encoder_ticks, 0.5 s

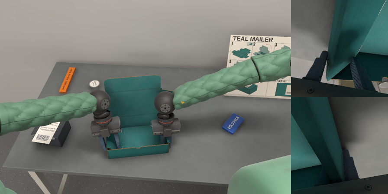R joints 89 26 -115 106 -79 68 -100, 615 2 20, -31 3 -95, -10 -100 1, 15. L joints 95 48 -119 110 105 -71 47, 635 227 60, -35 -9 -93, -10 -99 13, 45. Torso joints 692. Base. Camera 69 196 933, 67 -13 -73, -21 -98 -1
3060,2341,734,3249,1148,2816,907,15,3127,2596,693,3297,3245,1236,2585,45,692,0,0,2048

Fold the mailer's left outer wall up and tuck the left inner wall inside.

3053,2337,736,3240,1161,2821,897,13,3125,2567,660,3280,3206,1207,2625,20,692,0,0,2047
